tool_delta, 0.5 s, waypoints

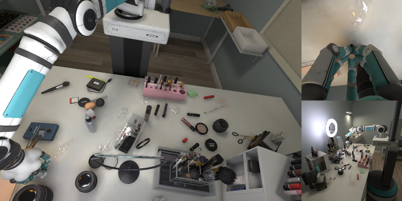R -328 620 100, 1 100 0, 41 0 -91, 9, tips 0 -13 146, 12 -4 147, 7 10 147, -7 10 147, -12 -4 147. Base. Camera 661, 12 80 59, 99 -14 0

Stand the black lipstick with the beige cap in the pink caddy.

R598491398499499493491t500510494i484506490m490486490r509487491l514506491 B500500500
